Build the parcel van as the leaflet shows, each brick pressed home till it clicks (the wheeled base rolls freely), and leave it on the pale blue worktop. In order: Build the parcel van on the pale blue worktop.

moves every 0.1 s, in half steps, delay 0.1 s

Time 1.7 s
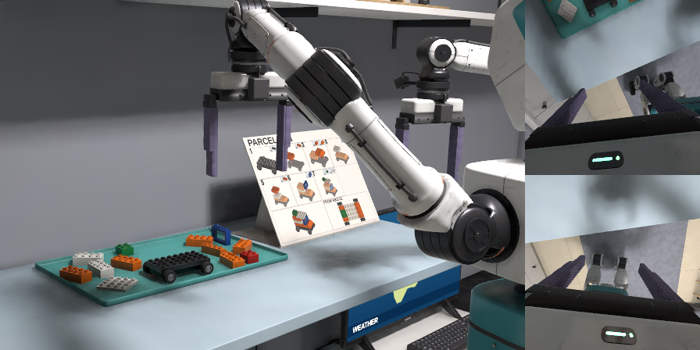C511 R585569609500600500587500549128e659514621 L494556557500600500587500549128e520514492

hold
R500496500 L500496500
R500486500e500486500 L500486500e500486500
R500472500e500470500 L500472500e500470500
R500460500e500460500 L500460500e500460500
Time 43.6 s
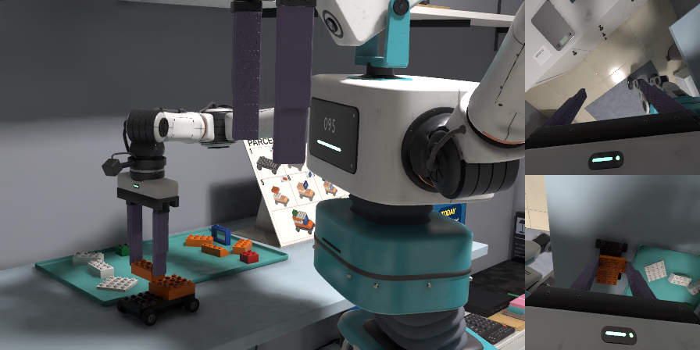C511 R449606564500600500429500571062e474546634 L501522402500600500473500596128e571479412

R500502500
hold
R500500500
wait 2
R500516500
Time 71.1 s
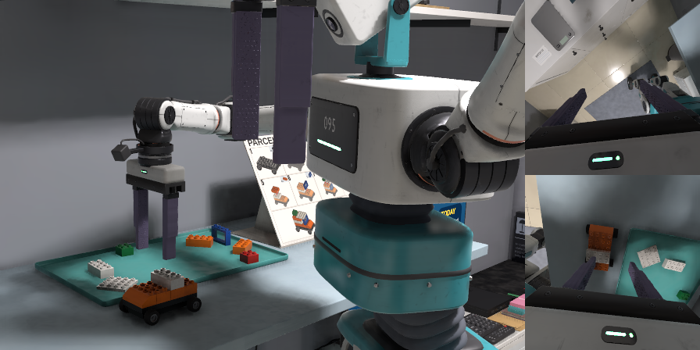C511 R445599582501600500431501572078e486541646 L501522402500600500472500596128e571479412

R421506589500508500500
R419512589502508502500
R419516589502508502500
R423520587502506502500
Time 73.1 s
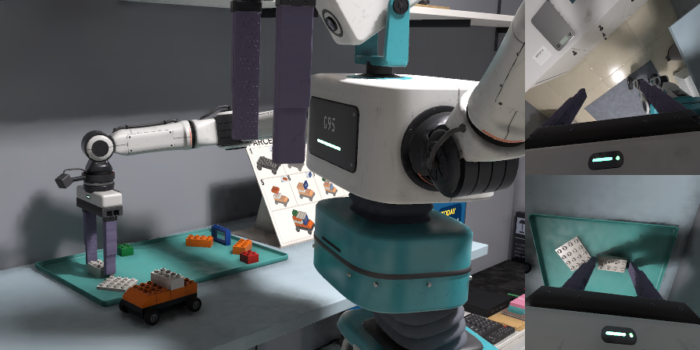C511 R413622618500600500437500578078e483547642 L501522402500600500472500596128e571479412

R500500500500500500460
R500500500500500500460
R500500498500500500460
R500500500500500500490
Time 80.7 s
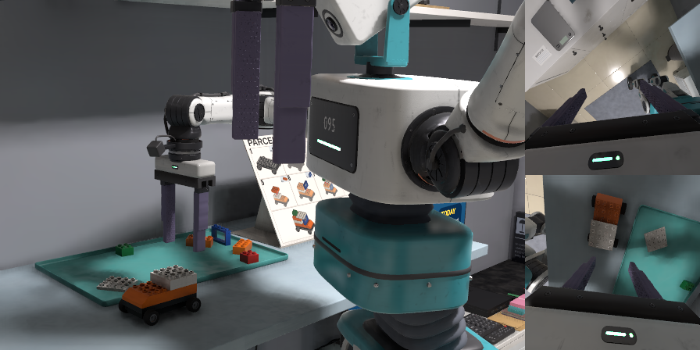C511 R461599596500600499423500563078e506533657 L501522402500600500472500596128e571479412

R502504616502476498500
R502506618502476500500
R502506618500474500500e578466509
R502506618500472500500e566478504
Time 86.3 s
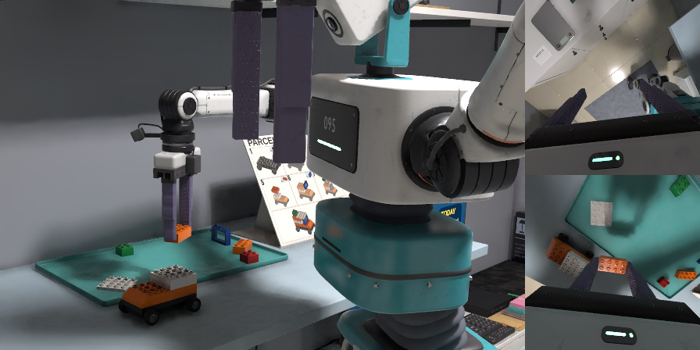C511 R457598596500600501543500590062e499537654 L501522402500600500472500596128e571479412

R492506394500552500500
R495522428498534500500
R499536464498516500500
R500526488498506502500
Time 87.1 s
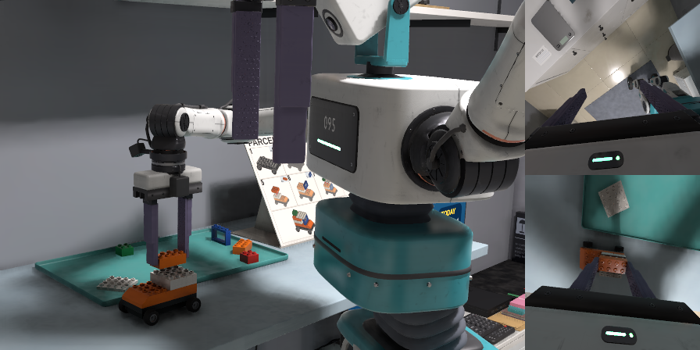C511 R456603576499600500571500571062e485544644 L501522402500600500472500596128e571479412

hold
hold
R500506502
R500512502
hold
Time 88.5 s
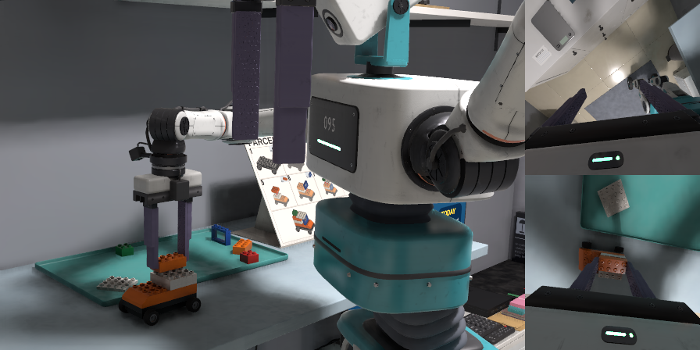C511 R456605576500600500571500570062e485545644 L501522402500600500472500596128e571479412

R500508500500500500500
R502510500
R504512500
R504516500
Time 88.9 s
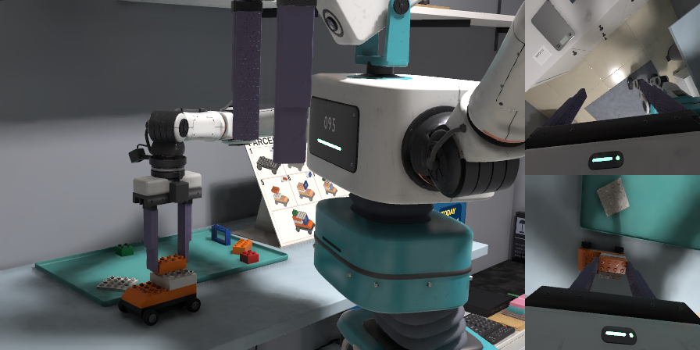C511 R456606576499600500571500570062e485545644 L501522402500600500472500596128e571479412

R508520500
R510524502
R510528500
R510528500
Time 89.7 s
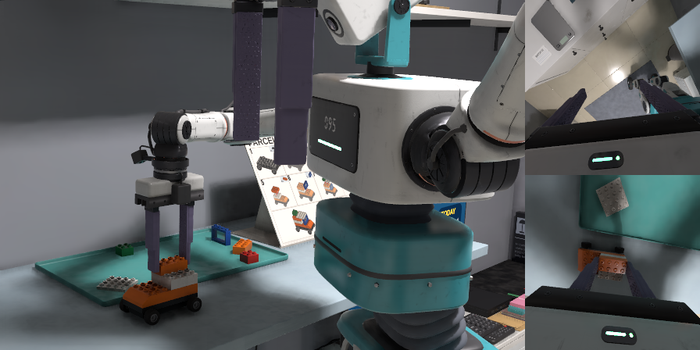C511 R455607576499600500571500570062e486545645 L501522402500600500472500596128e571479412

hold
hold
hold
R502500498500498498512
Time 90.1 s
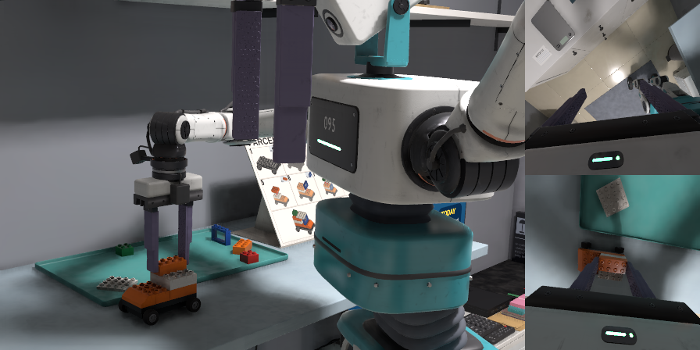C511 R456607576499600500571500570062e486545645 L501522402500600500472500596128e571479412

hold
hold
hold
hold
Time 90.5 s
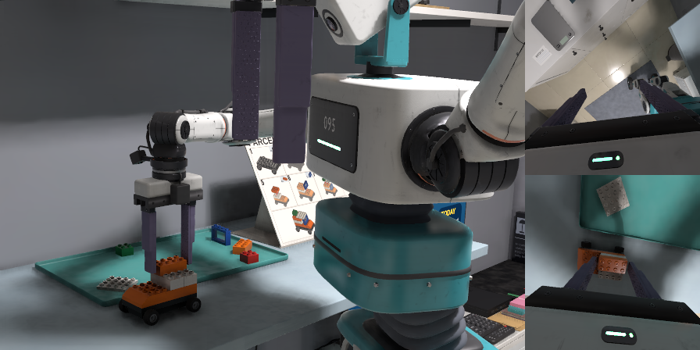C511 R456607576500600500571500570074e486545645 L501522402500600500472500596128e571479412

R500480502
R500452504500500500504
R513442533500496500500
R527450573500492498500
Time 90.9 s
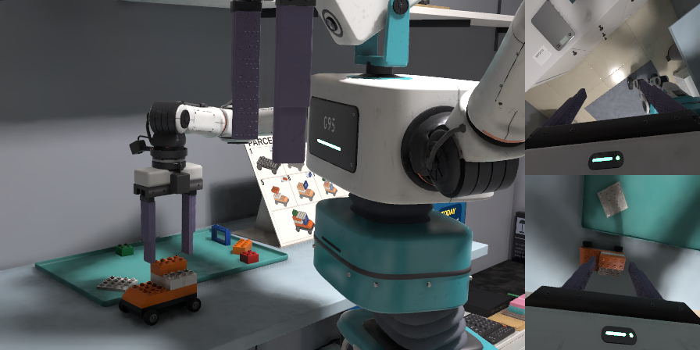C511 R457598579500600500570500571078e487542647 L501522401500600500472500596128e571479412

R538470602500488500500
R544490614500482500500
R546502618500480498500
R546508620500478498500
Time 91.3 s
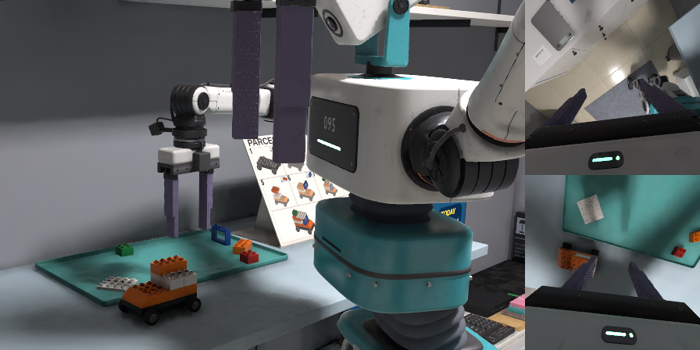C511 R466595603500600500561500579078e515528660 L501522402500600500472500596128e571479412

R546512620500476500500e634440507
R546514618500476500500e622452495
R544516618502476500500e607462486
R546518620502476500500e591468479
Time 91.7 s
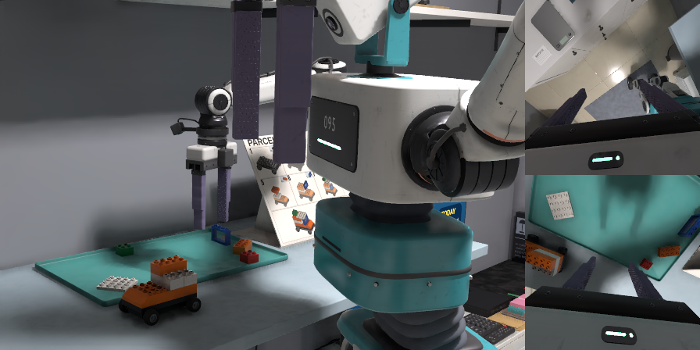C511 R475598629500600499546501589078e542517660 L501522402500600500472500596128e571479412

R544516620502476500500e577478479
R546516618502478500500e561488480
R544520616502480498500e547498486
R542526612502482500500
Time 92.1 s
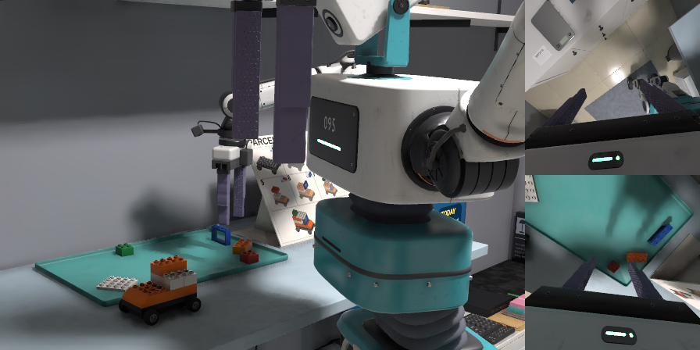C511 R485602655500600499531501595078e557514656 L501522402500600500472500596128e571479412

R531538585502488500500
R518548547502494500500
R505538518
R500516504
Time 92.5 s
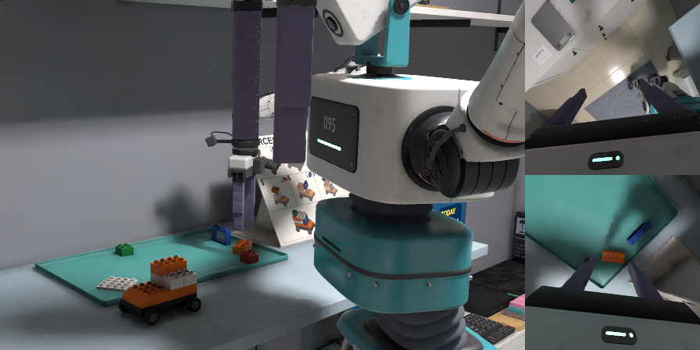C511 R489611667500600499525501597078e558516656 L501522402500600500472500596128e571479412

hold
hold
hold
R498522500
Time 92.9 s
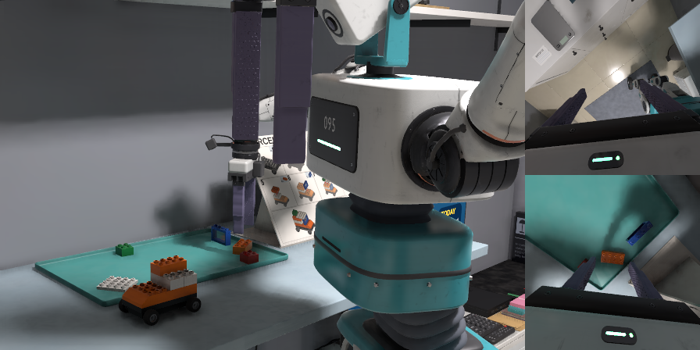C511 R489611667500600500525500597078e558515656 L501522402500600500472500596128e571479412

R498544500
R496552500
R498546500500498500500
R500526500
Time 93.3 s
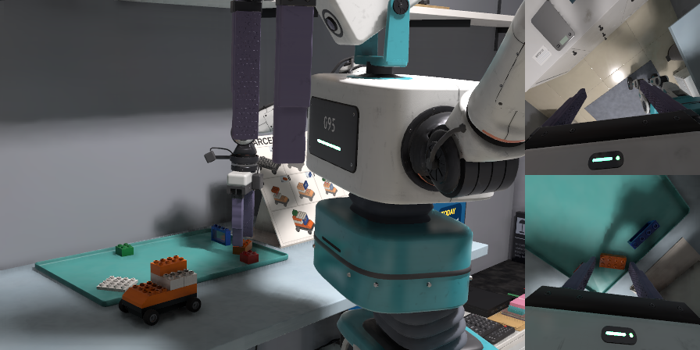C511 R489621667500600500525500597078e554518657 L501522402500600500472500596128e571479412

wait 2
R500500500500500500460
R500500500500500500460
R500500500500500500460
hold
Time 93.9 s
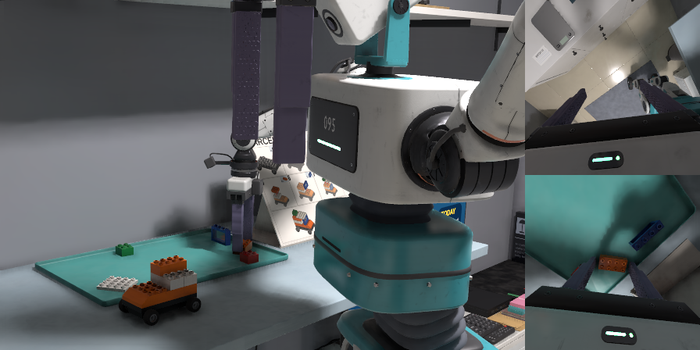C511 R489622667500600500524500597077e554518658 L501522402500600500472500596128e571479412

R500500500500500500460
R500500500500500500490
R500500500500500500490
R500500500500500500490
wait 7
R500472500e510500496
R498442498500502500500e524492491
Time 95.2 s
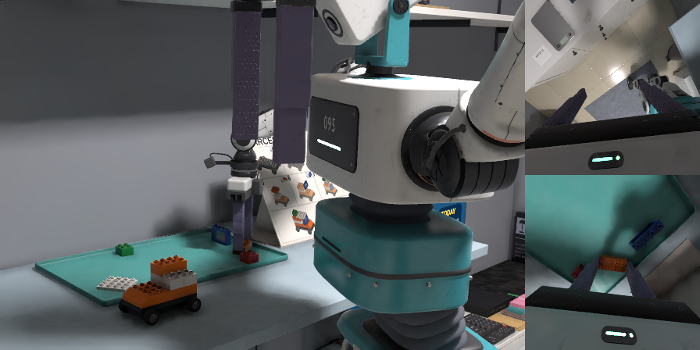C511 R489621667500600500524500597062e555518657 L501522402500600500472500596128e571479412

R495418482500504500500e522484489
R489410462500506498500e516482491
R479432427500510498500
R470460397498514500500
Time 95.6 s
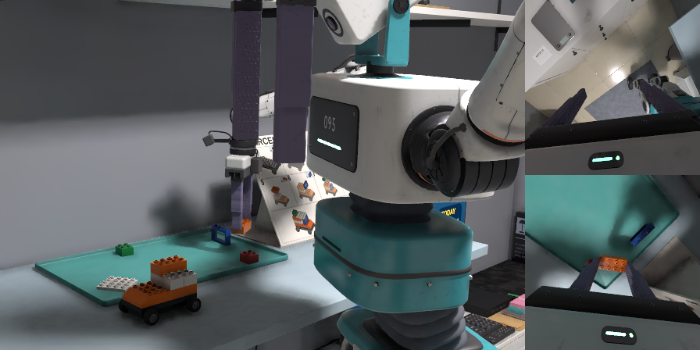C511 R487604661500600501528499596062e558514655 L501522402500600500473500596128e571479412

R466476383498516500500
R466480381498518500500
R466480381498520500500e439518520
R464480381498522500500
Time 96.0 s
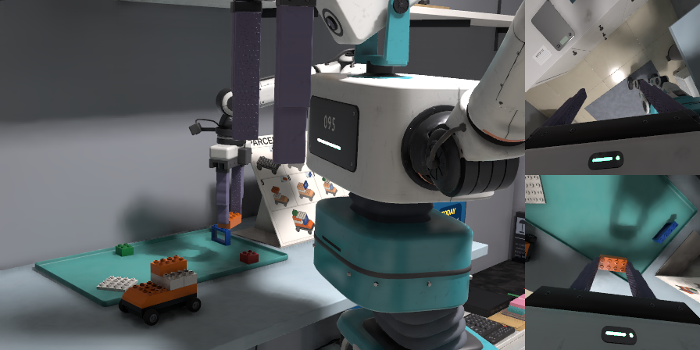C511 R480598636500600501540499592062e548515658 L501522402500600500472500596128e571479412

R464480383498524500500
R466480383498524500500
R466482381498522500500
R466486381498520500500
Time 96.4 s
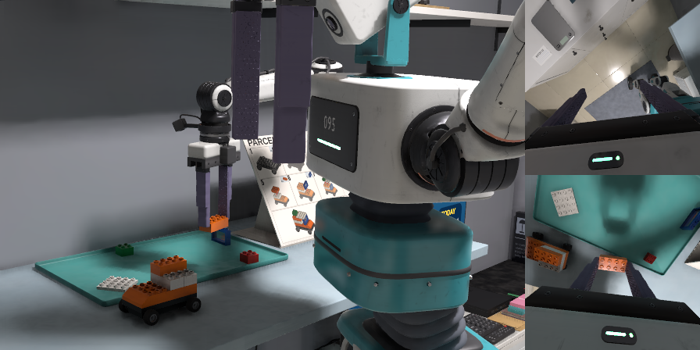C511 R473593610500600501555499583062e524523661 L501522402500600500472500596128e571479412

R464492383498520500500
R464496383498520500500
R464500383498518500500e359568427
R468506389500514502500
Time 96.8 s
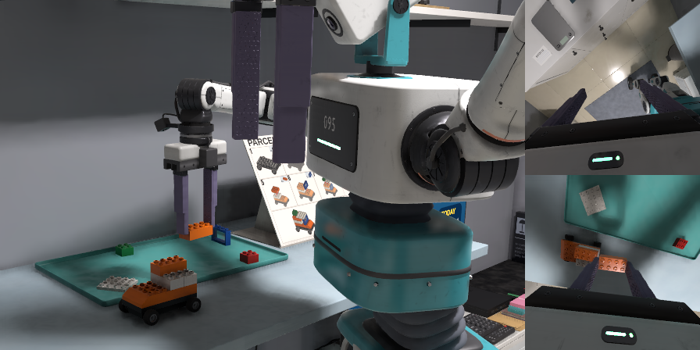C511 R466592584501600500567499574062e491540649 L501522402500600500472500596128e571479412

R479522421500508502500
R490536458
R497528486
hold
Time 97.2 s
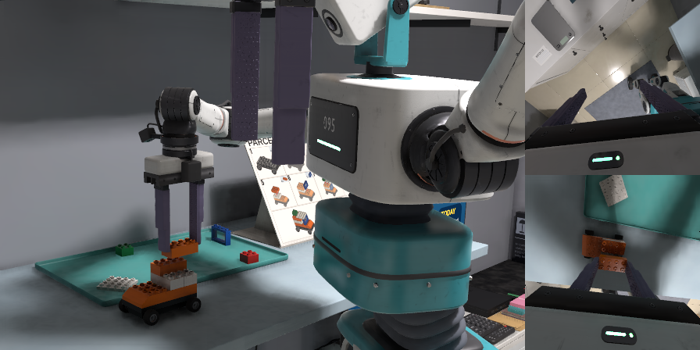C511 R462597570500600501571499571062e481546640 L501522402500600500472500596128e571479412

hold
hold
hold
hold
R500500500500502500500
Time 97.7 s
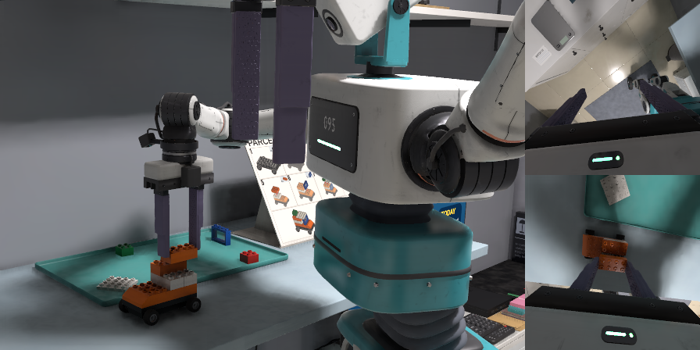C511 R462597570500600500571500571062e481546641 L501522402500600500472500596128e571479412

hold
hold
R500516498
R500530498500502500500
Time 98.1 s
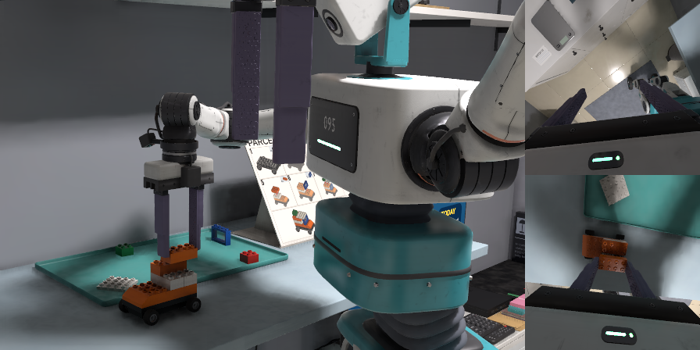C511 R462598570500600500571500570062e481546641 L501522402500600500472500596128e571479412

R500532502
R498524502
R498512502
hold
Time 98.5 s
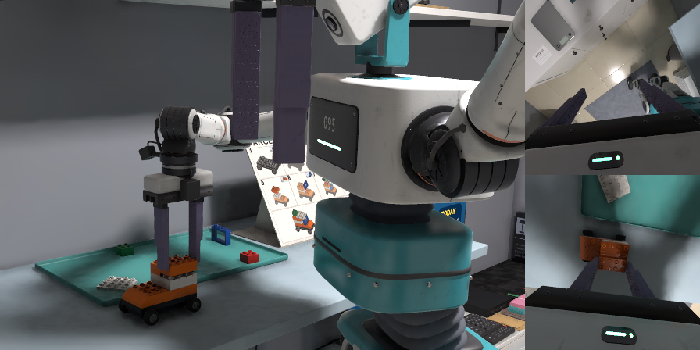C511 R461604570500600500572500569062e482548641 L501522402500600500472500596128e571479412

hold
R500500500
hold
hold
hold
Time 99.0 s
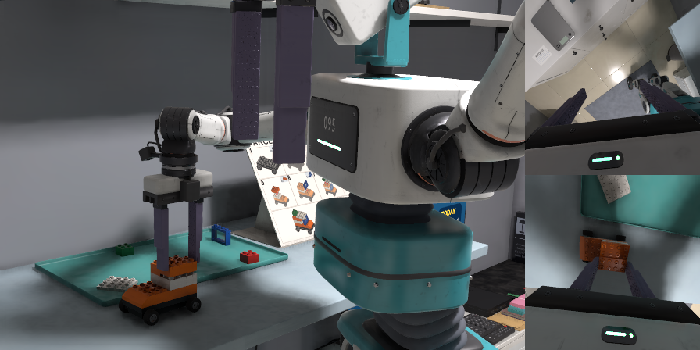C511 R461604570500600500572500569062e482548641 L501522402500600500472500596128e571479412

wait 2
R502502500500498500500
R502508500
R502510500
R502512500
R504516500
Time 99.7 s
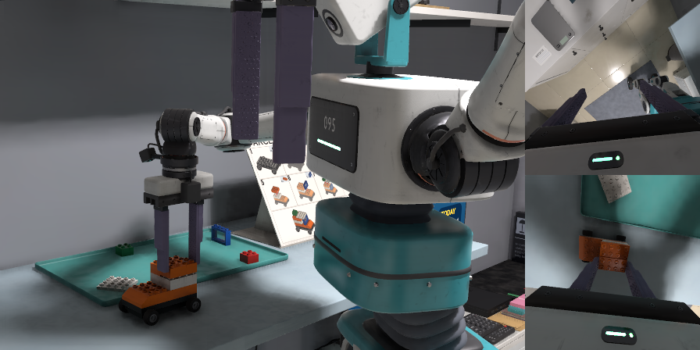C511 R461604570499600500571500570062e483548641 L501522402500600500472500596128e571479412

R506520502
R508524502
R510526502
R510528500
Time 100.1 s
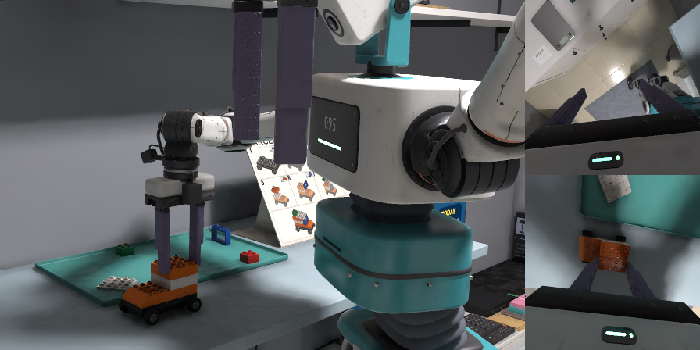C511 R462605570499600500571501570062e483548642 L501522402500600500472500596128e571479412

R510532500
R498502500500500498500
hold
R496502498
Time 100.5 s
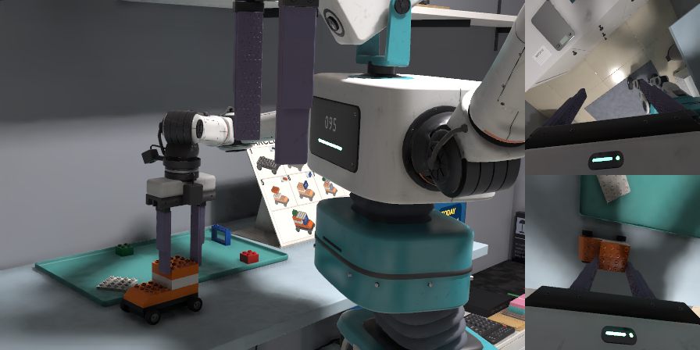C511 R462605571499600500571500570062e483548642 L501522402500600500472500596128e571479412

hold
hold
hold
R502502500500500498512
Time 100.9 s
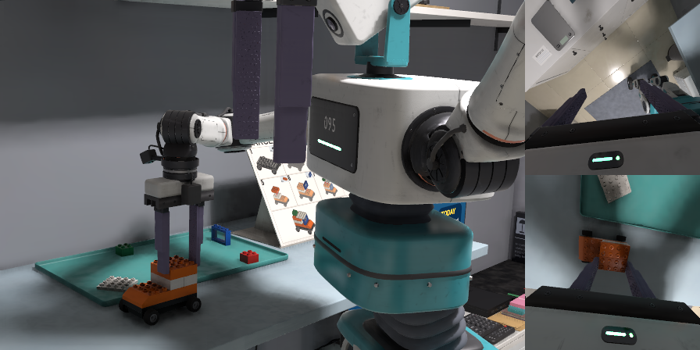C511 R462605570499600500571500570062e483548642 L501522402500600500472500596128e571479412

hold
R502502498
hold
hold
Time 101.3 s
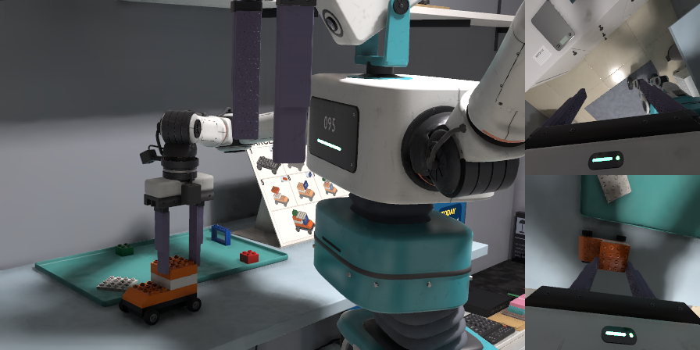C511 R462606570500600500571500570074e483549641 L501522402500600500472500596128e571479412

hold
R500490502
R500466504
R501450520500504500504
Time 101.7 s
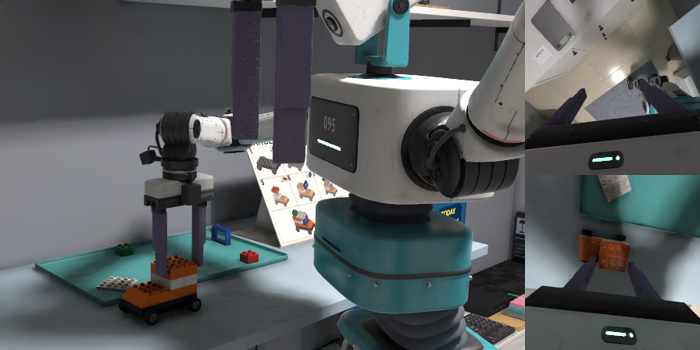C511 R462604570500600500571500570074e483548641 L501522402500600500472500596128e571479412

R506452556500516500500
R511466588500528500500
R516484609500536500500
R516496615500542498500
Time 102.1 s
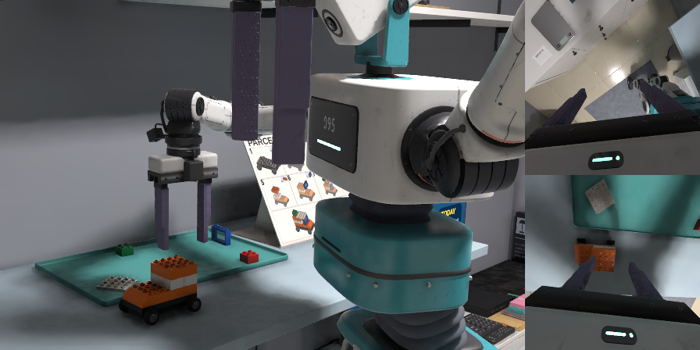C511 R463595584500600500581500559078e498537654 L501522402500600500472500596128e571479412

R514502617500548498500
R514508617500552500500
R516510617500554500500e610436512
R516512617502556500500e592450501
